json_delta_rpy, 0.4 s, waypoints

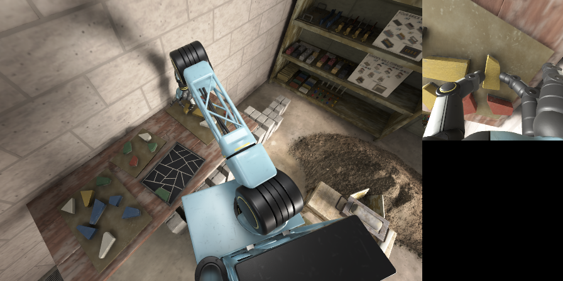R 894 76 64, 2 3 -100, 63 78 3, 29, tips 0 -28 176, 30 108 170, 0 24 178, -30 107 170. Base. Camera 6 182 1023, 49 -16 -85, -32 -95 0

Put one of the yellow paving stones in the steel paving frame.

{"arm": {"position": {"x": -33.7, "y": 15.7, "z": 38.9}, "rotation": {"roll": 0.1, "pitch": 0.1, "yaw": -6.0}, "grip": 0.09, "thumb": {"thumb_x": 0.0, "thumb_y": 14.5, "thumb_z": -5.0}, "index": {"index_x": 0.0, "index_y": -7.1, "index_z": 4.6}, "middle": {"middle_x": 0.0, "middle_y": -22.0, "middle_z": -9.0}, "ring": {"ring_x": 0.0, "ring_y": -4.3, "ring_z": 2.5}}}
